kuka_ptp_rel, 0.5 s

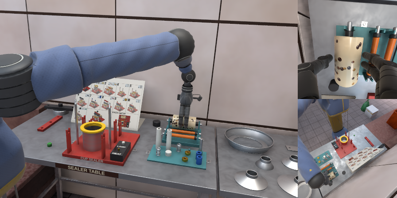R joints 103 42 -129 57 -69 24 -74, 925 -617 76, 0 0 -100, -100 0 0, 86, tips 0 -55 177, 15 53 178, -15 53 178. Torso joints 611. Base. Camera -452 -700 659, 93 20 -32, 22 -97 4

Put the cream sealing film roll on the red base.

PTP_REL {A1 -0.17, A2 -0.03, A3 0.00, A4 -0.13, A5 0.12, A6 0.03, A7 -0.03}
GRIP(76.8)
SET_thumb({thumb_x 0.0, thumb_y 5.3, thumb_z 0.0})
SET_index({index_x 0.0, index_y -5.4, index_z 0.0})
SET_middle({middle_x 0.0, middle_y -5.4, middle_z 0.0})
